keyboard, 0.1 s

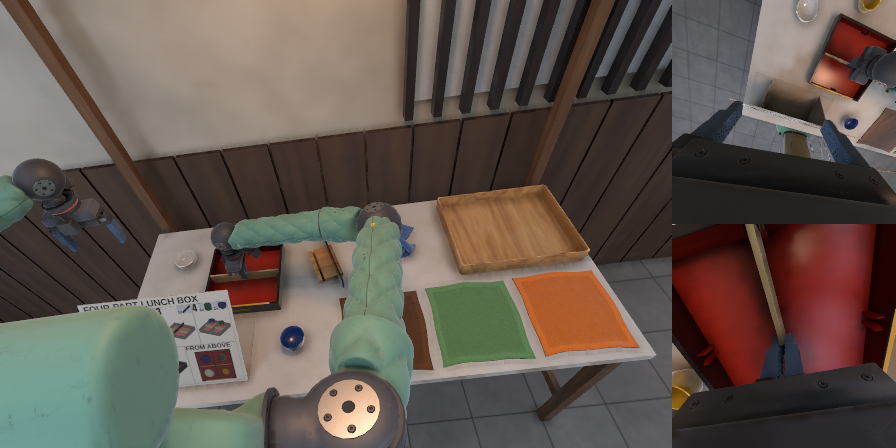R -433 1036 727, 0 100 0, 4 0 -100, 5. L -675 648 582, 0 100 0, 99 0 16, 110. Base. Camera 1878, -8 74 67, 99 10 0

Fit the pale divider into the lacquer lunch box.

R> f2 x5
